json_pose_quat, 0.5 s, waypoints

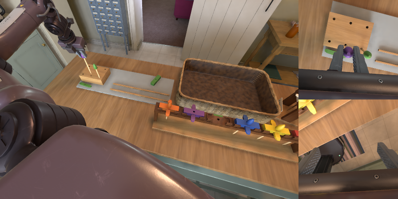R 495 -363 1176, 0 0 -100, 0 -100 0, 110. L 396 714 1095, 28 18 -94, 50 -86 -2, 17. Base. Head 36 54. Camera 113 45 1543, 47 35 -81, 59 -80 0
{"right": {"position": [0.495, -0.363, 1.176], "rotation": [0.001, 1.000, -0.001, -0.001], "gripper": 0.110}, "left": {"position": [0.396, 0.714, 1.095], "rotation": [0.054, -0.952, -0.255, -0.161], "gripper": 0.017}, "base": [0.000, 0.000, 0.000], "head": [0.635, 0.946]}

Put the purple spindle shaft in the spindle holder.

{"right": {"position": [0.495, -0.364, 1.176], "rotation": [0.000, 1.000, -0.001, -0.001]}, "left": {"position": [0.495, 0.565, 1.136], "rotation": [0.077, -0.933, -0.252, -0.245], "gripper": 0.000}}
